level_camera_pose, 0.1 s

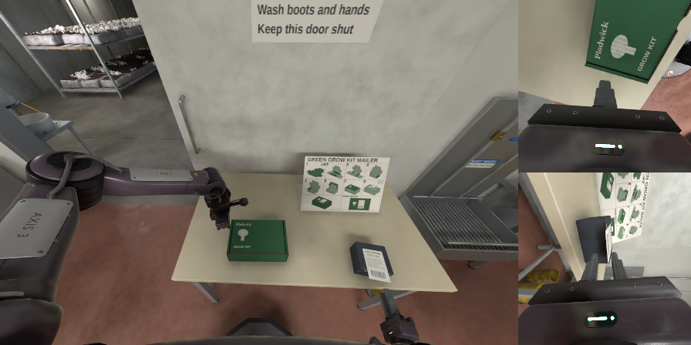R 449 743 127, 17 14 98, 3 -99 14, 24. L -139 668 365, 0 100 10, 16 10 -98, 0. Base. Head 0 45. Camera 819, 0 71 71, 100 0 0
R612686282517514598503401514024 L465667341500600510516510402000 B500500500 E500500

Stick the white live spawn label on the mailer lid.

R612686282517514597503401514024
